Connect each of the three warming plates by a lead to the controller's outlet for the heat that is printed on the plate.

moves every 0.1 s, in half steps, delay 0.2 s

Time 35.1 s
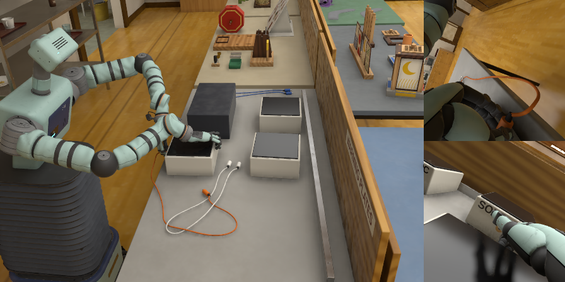C531 R488717602529592526595476482000t554581567i519567588m504569593e401688540 L444720605529596494520500598008t517470603i521449606m506450604e415660697

Rm500502500 Lt501500500i501500500m500501500
Ri499497499 Lt501501500i500499500m500499500
Ri499498499 Lt501501500i500499500m501498500
Lt500501500i499499500m501498500
Ri500499500 Lt500502500i500498500m500497500
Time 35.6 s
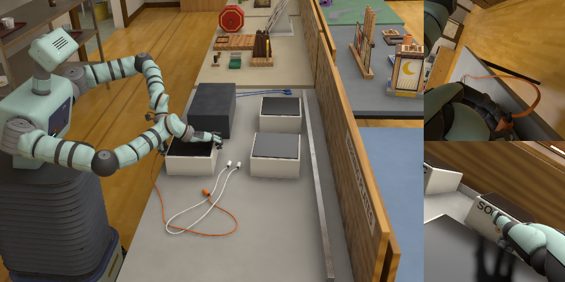C531 R489717602529592526595475482000t554581567i519564587m504570593e401687541 L444720605529596494518501598012t517473604i521447606m506449604e415659697

Ri500499500 Lt498509500i499491499m500491500
Ri501500500 Lt497509501i499493499m499489501
Lt497506501i499496499m499494501
Ri500501500 Lm499500501
L496488501t498500500
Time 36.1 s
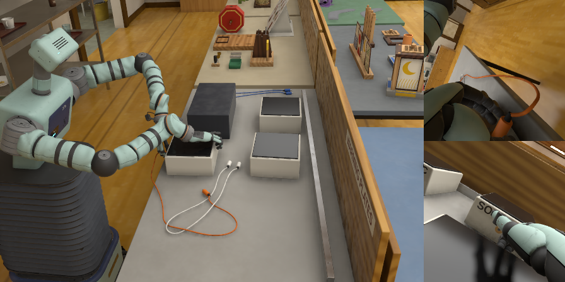C531 R489717602529592526595475482000t554581567i519565587m504570593e401688541 L444720605529596494518500598029t515480604i520439606m506439605e415659697

L496476501t499500500
Ri500501500 L494466501e498480498
L495462505
L497460510
Ri500501501 L500464514
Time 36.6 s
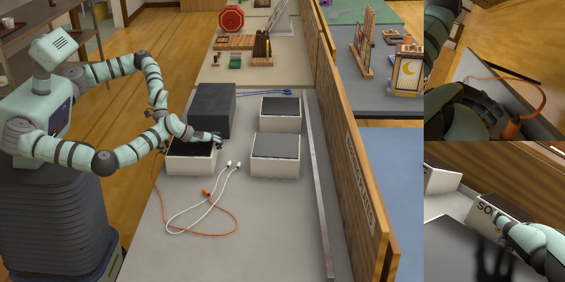C531 R489717602529592526595475482000t554581567i519567587m504570593e401688540 L444715606529596494518501598029t513482605i520440605m505440606e414656697

L499474510
L499486506
L498494500
hold
hold
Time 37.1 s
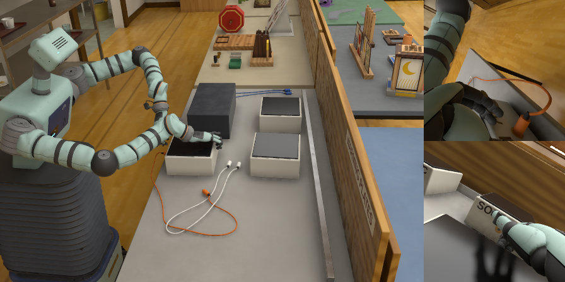C531 R489717602529592526595475482000t554581567i519568588m504570593e401688541 L444709608529596494518501598029t513482605i520440605m505440606e412653700

R500494500 L498484516498496496500
R504490499 L501466536493492493500
R504474499 L503454552491488489500
R502458498 L504448560490486487500
R497450494e506472497 L502444564490486487500
